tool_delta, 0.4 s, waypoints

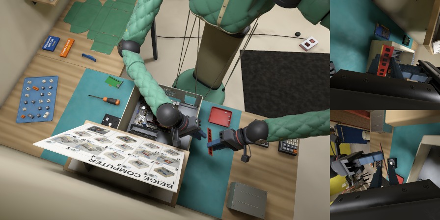R 149 882 218, 70 68 -23, -71 69 -13, 18. L 198 909 179, -71 69 -13, -70 -67 23, 29. Base. Camera 1138, -1 93 36, 100 1 0

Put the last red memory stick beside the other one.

R499500542501500501500 L500500500500500500471 B500500500
